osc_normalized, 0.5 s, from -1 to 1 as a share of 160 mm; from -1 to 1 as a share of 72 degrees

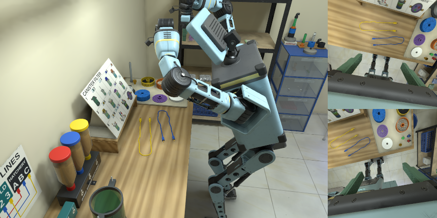R 358 -242 484, 0 0 -100, 0 -100 0, 110. L 430 61 417, 0 0 -100, 0 -100 0, 110. Base. Camera 268 1213 977, 12 -81 -57, -99 -15 0

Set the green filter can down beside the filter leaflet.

[0.000, 0.000, 0.000, 0.000, 0.000, 0.000, -1.00, 0.000, 0.000, 0.000, 0.000, 0.000, 0.000, -1.00, 0.207, 0.140, -0.054]
